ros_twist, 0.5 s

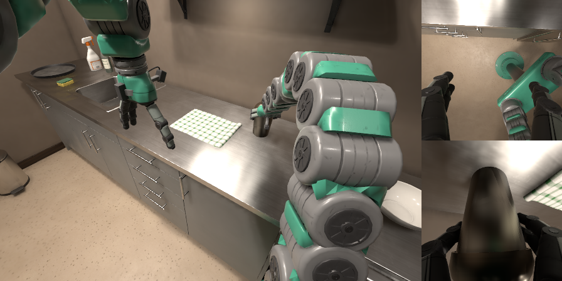R 706 -531 100, 65 -31 -70, 43 90 0, 82, tips 0 -52 145, 12 48 147, -12 47 147. L 436 -5 319, 0 0 -100, -81 -59 0, 126, tips 0 75 145, 12 -74 147, -12 -74 147. Camera 31 -28 593, 74 -25 -63, -32 -95 0

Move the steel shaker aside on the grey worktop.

right_twist: {linear: {x: 0.001, y: -0.002, z: 0.018}, angular: {x: 0.00, y: 0.00, z: 0.00}}
right_gripper: {position: 0.066}
right_thumb: {thumb_x: 0.000, thumb_y: 0.024, thumb_z: -0.008}
right_index: {index_x: 0.000, index_y: -0.022, index_z: -0.006}
right_middle: {middle_x: 0.000, middle_y: -0.022, middle_z: -0.006}
left_twist: {linear: {x: 0.000, y: 0.000, z: 0.000}, angular: {x: 0.00, y: 0.00, z: 0.00}}
left_gripper: {position: 0.126}
left_thumb: {thumb_x: 0.000, thumb_y: 0.000, thumb_z: 0.000}
left_index: {index_x: 0.000, index_y: 0.000, index_z: 0.000}
left_middle: {middle_x: 0.000, middle_y: 0.000, middle_z: 0.000}
